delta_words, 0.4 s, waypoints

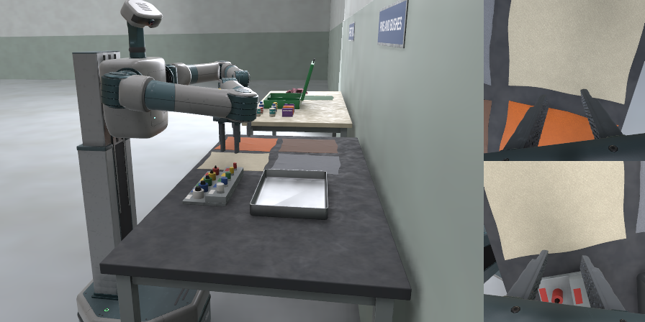R -56 445 1729, 0 100 -1, 88 0 -48, 55. L -7 435 1976, 0 100 1, -99 0 -15, 56. Base. Camera 534, 0 28 96, 100 1 0

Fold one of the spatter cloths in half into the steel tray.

R right 4 down 48 away 27 ccw 19 L left 11 down 57 near 18 cw 18 B500500500
